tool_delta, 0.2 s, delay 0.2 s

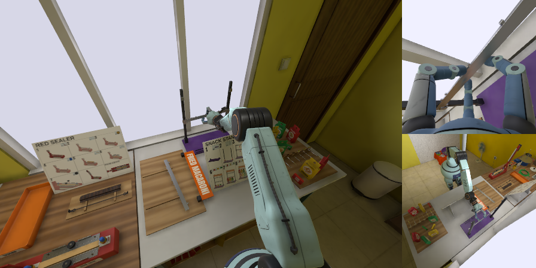R 44 572 855, -34 34 87, 21 93 -29, 42, tips 0 -13 134, 33 21 146, -32 16 147. Base. Camera 1578, 0 66 75, 100 0 0

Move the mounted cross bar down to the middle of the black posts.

R495507499498500500485t500503499i500497500m505494499 B500500500
